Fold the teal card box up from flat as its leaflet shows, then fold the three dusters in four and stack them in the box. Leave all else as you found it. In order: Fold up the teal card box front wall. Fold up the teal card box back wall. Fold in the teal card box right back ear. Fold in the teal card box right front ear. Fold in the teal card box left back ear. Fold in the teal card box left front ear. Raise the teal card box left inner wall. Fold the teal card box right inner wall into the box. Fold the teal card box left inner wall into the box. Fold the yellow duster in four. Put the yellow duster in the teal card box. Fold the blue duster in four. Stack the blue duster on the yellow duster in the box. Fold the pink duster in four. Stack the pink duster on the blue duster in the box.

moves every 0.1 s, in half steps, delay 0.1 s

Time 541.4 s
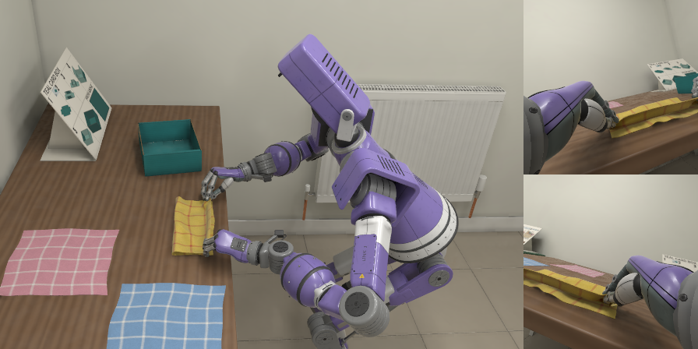C532 R477749612445567450425434493000t515542625i523549625m506550627r488547622e568746696 L484749553438564545574566507000t512455624i522453625m503451626r487453622e577726473

hold
hold
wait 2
Rt503533485i496483492m499490494r500501500 Lt506473486i497515492m501509495r500498500
Rt502516493i498494497m499499497r499507500 Lt504489494i498503497m500499498r500492500
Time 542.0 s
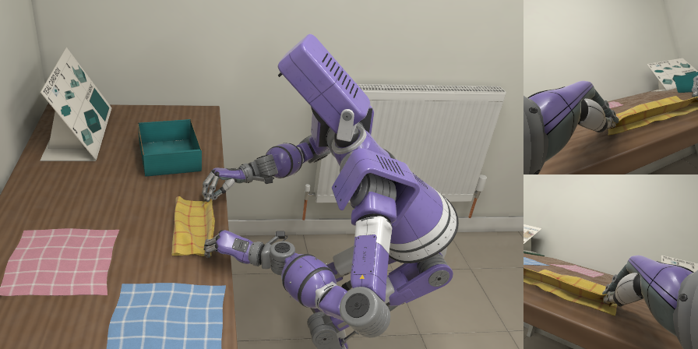C532 R477750612445567451426434493000t515542625i523549625m506550627r488547622e568746696 L484750553438564545574567507000t512455624i522453625m503451626r487453622e577726474

Rt500496499i499507500m500509499r500509500 Lt503508500i500491500m500491500r500489500
Rt500489499i499513501m501513499r500512500 Lt503515501i500488500m501490500r500486501
Rt501487499i499516501m501512500 Lt504517502i499486501m501491500r500492500
Ri499509499m500507500r500507500 Lm501494500r500495500
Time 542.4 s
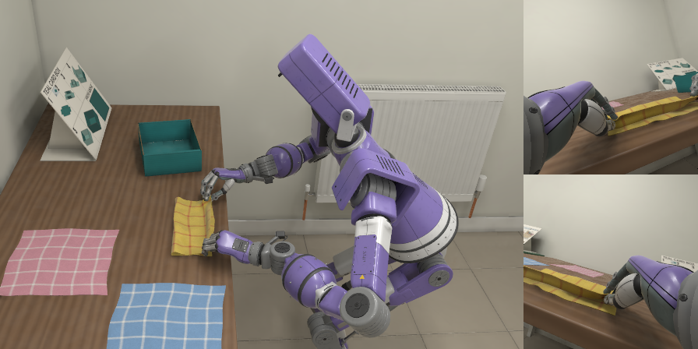C532 R477750612445567451426433493008t515536624i522559626m504560625r487558622e568746696 L484750553438565544574567507007t514464624i522442625m503441625r487440622e577726474

Rt500497500i499502499m500501500 Lt500503500i500497500m501497500
Ri500498499
Lt500499500i500501500
Rt500501500i500499500
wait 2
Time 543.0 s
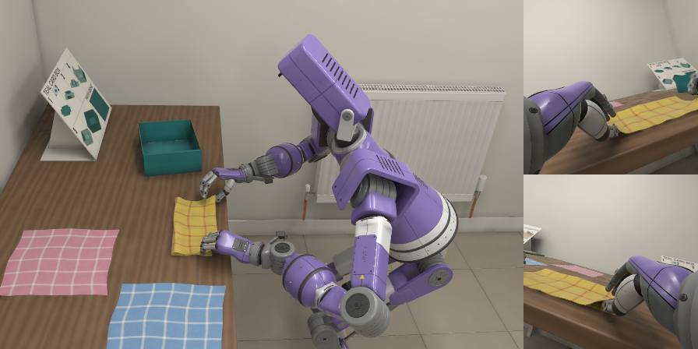C532 R477750612445567451426434493017t515531624i521563625m504563625r487563622e568746696 L484750553438565544574567507018t515469624i521437625m504437625r487437622e577726474

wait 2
R506498505 L506496495
R512494511 L513494492
R520490517500500503500 L521490488
R523486520502500501500 L522484487
R520480517504494495500 L521478486496504495500
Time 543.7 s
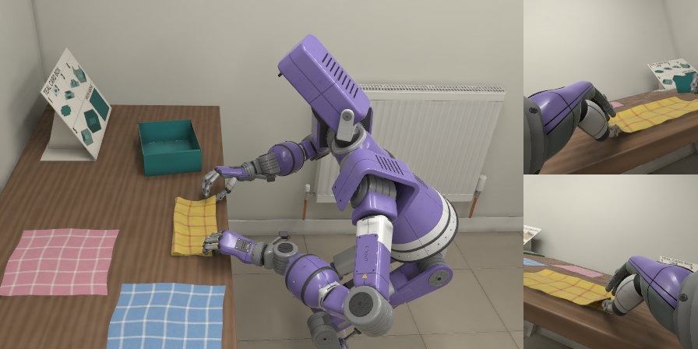C532 R480748615444567451426433493017t515531624i521563625m504563625r487563622e572743699 L487748551438565544574567507018t515469624i521437625m504437625r487437622e580722471

R514476515508488489500 L517474488492510487500
R510468513512484484500 L512470491489514482500
R509466512513484482500 L509466494487514480500
R505468506512486484500 L506468495489512484500
